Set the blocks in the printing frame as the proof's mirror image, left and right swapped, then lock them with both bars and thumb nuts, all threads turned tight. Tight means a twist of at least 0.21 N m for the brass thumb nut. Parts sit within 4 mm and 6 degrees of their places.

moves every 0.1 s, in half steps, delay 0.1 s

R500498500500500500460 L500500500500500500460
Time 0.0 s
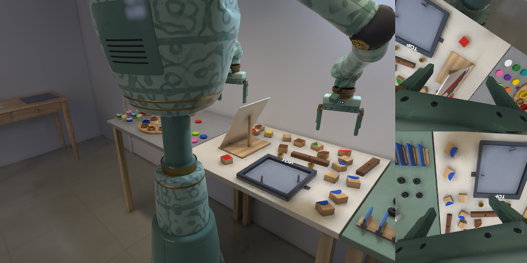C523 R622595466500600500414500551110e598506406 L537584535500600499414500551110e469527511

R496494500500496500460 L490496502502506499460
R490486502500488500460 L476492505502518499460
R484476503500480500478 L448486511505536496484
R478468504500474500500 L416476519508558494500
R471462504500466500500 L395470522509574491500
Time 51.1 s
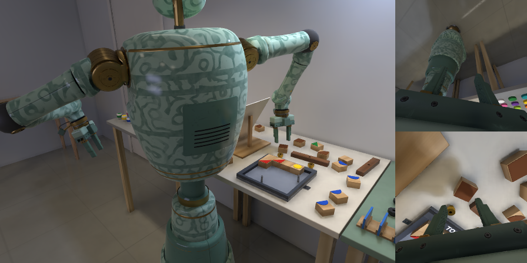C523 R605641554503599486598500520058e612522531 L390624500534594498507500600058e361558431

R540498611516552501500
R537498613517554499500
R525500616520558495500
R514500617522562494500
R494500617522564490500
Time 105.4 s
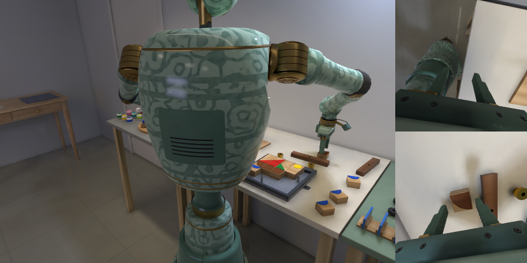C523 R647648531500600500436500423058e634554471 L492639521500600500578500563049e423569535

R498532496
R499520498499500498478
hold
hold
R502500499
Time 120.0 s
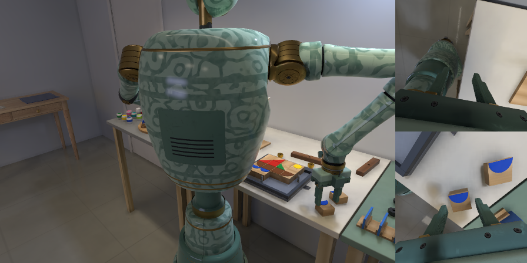C523 R606647433500600500598500518058e640530418 L492639521500600500578500563049e422569535

hold
hold
R498518501
R496534500502502499500
R497532499
R500518500500502500478
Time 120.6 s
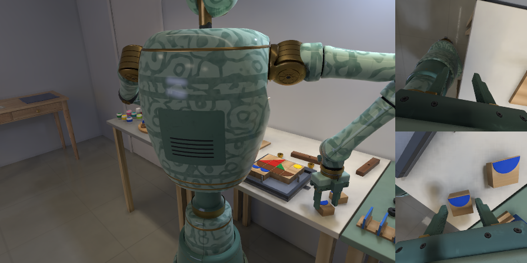C523 R605652433501600500598499517058e641535422 L492639521500600500578500563049e423569535

R498508501
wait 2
R500500500
R500492500500500500490
R500480500
R500456500
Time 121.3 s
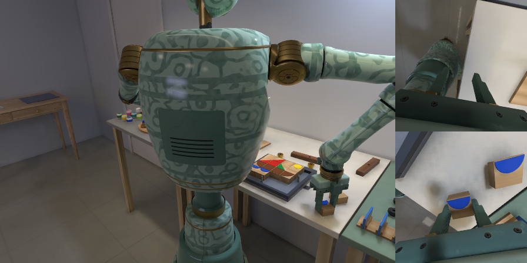C523 R605652433500600500599500517043e641534421 L492639521500600500578500563049e422569535

R498440501
R494448511498504501500
R486466526496512500500
R472478555493528499500
R457484579489544501500
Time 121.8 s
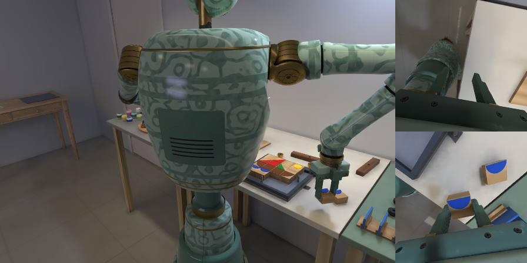C523 R603640437500600498600500510043e640528417 L492639521500600500578500563049e422569535

R446492589489552501500
R442498590492556502500
R437498588498560501500
R433500584504562498500
R428502577509560496500
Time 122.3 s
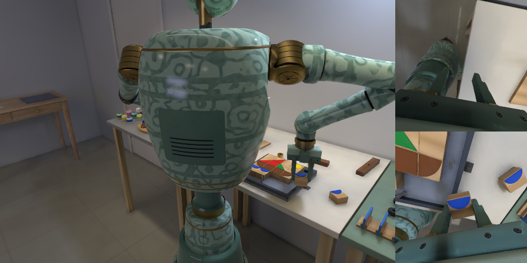C523 R588639461497600492591500459043e642547437 L492639521500600500578500563049e423569535

R428504568511556495500
R444504550510542493500
R463504530506526495500
R482502513504512498500
R495500503
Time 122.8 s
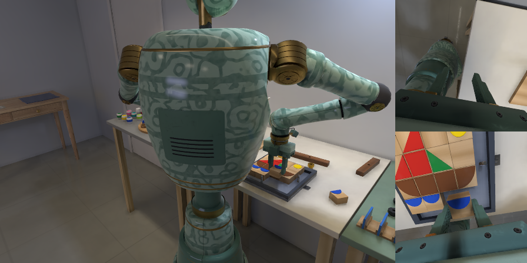C523 R574640475500600500570500429043e637560450 L492639521500600500578500563049e423569535

hold
hold
R502516499500502500500
R504534498
R504538498
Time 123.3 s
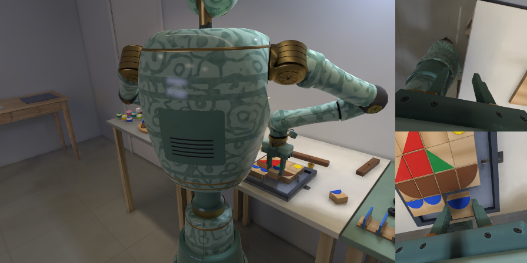C523 R573642475500600500569500427043e637561451 L492639521500600500578500563049e423569535

R503534501
R503524503
R506516504
R503508503
R503504501500502500510
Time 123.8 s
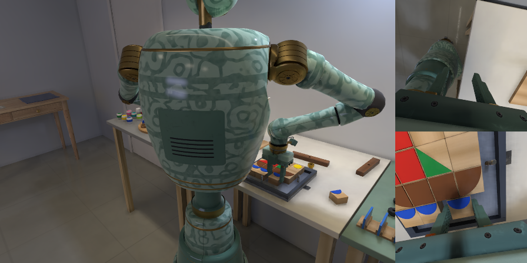C523 R574650476500600500569500427043e635564451 L492639521500600500578500563049e422569535

R501500502499502498506
hold
R500500500
R500498500503500503500
R499492498520500519500
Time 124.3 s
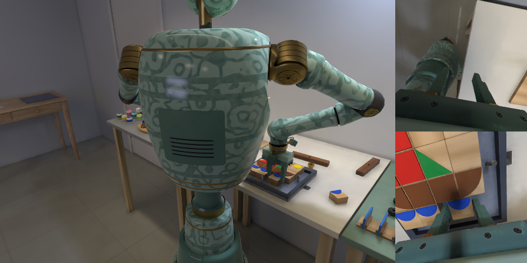C523 R575650476500600500568500427049e635564452 L492639521500600500578500563049e422569535

R497486499535500532500
R493486503530498526500
R484490514517498514500
R481496522
R483498521
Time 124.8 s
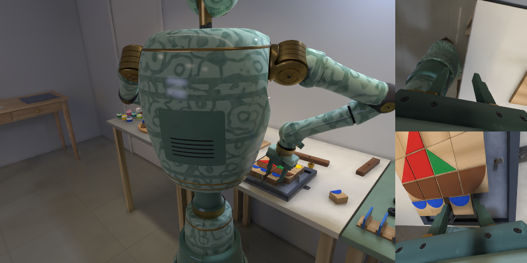C523 R572647479482596520566527430049e638558441 L492639521500600500577500563049e422569535

R492498512
R499500503
R503500497501500502500
R505496491500500500500
R505478491489502490500
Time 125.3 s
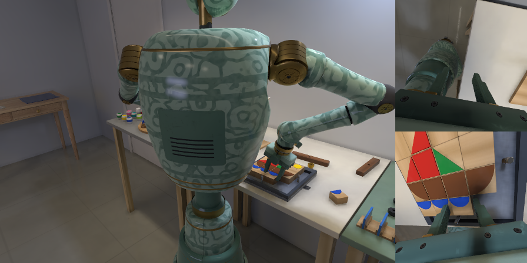C523 R572647479482596520566527430049e638558442 L492639521500600500578500563049e423569535

R507464492480500481509
R517470488483490486500
R535484480490480493500
R566494461492466497500
R589498444490452498500
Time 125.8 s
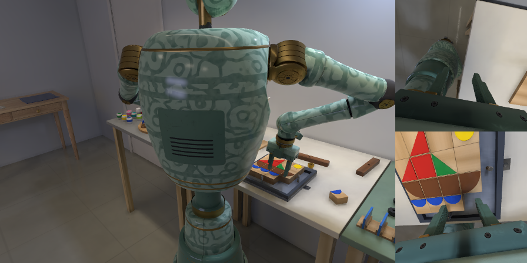C523 R578641476490599507575512435058e640555443 L492639521500600500578500563049e423569535

R601500438488444499500
R606500438488440497500
R608500437489440494500
R605502436490440493500
R603508437490440493500
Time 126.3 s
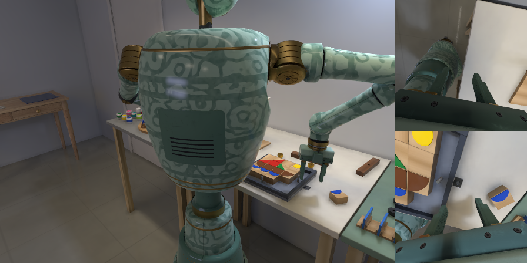C523 R609642457495600492599504486058e642533423 L492639521500600500578500563049e422569535

R598516444490446493500
R572522460493460494500
R542522476496474495500
R519512489498486496500
hold
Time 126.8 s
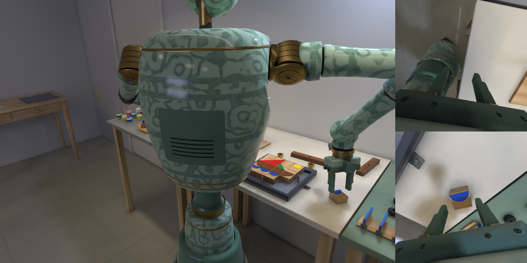C523 R625646448503599486598500519058e641531421 L492639521500600500578500563049e422569535

hold
hold
R496520500501502502500
R494536501
R496532500
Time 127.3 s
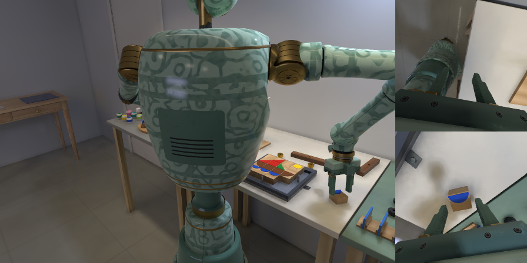C523 R625650448502599486598500518058e642533423 L492639521500600500578500563049e422569535

R498520501500500500478
hold
R500502500
hold
R500498500
R500490500
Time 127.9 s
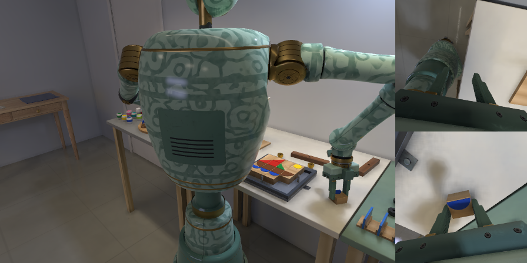C523 R625653448502599486598501518043e642536425 L492639521500600500578500563049e422569535

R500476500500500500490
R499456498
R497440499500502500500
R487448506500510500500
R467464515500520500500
